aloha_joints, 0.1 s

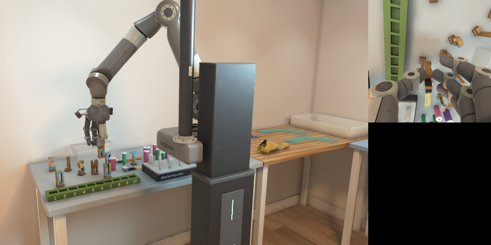R joints -50 16 7 122 -25 44 49, 333 367 180, 13 1 -99, 98 13 13, 9, tips 0 -18 176, 30 26 178, 0 14 179, -30 26 178. Torso joints 774. Base. Camera -1005 747 555, 83 -52 -21, -52 -85 2
[-0.875, 0.279, 0.131, 2.134, -0.430, 0.776, 0.847, 0.06, 0.000, -0.018, 0.176, 0.030, 0.026, 0.178, 0.000, 0.014, 0.179, -0.030, 0.026, 0.178, 0.774, 0.000, 0.000, 0.000]

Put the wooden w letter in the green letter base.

[-0.975, 0.353, 0.151, 2.021, -0.461, 0.837, 0.967, 0.00, 0.000, -0.010, 0.174, 0.030, 0.026, 0.178, 0.000, 0.002, 0.174, -0.030, 0.026, 0.178, 0.774, 0.000, 0.000, 0.000]
